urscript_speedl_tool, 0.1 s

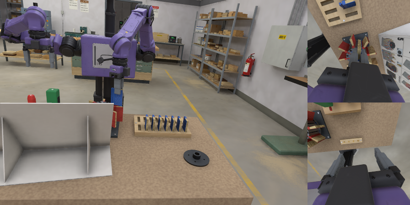R -523 226 951, 0 100 0, -98 0 -19, 94. L -134 295 879, 0 100 0, -30 1 -95, 11. Base. Camera 515, 4 36 93, 99 -10 0

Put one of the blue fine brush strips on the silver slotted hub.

speedl(in_tool([0.000, 0.000, 0.000, 0.00, 0.00, 0.00]), a=5) # right
rq_move(0) # right
speedl(in_tool([-0.001, 0.001, 0.024, 0.03, 0.01, 0.00]), a=5) # left
rq_move(255) # left
set_base([0.000, 0.000, 0.00])
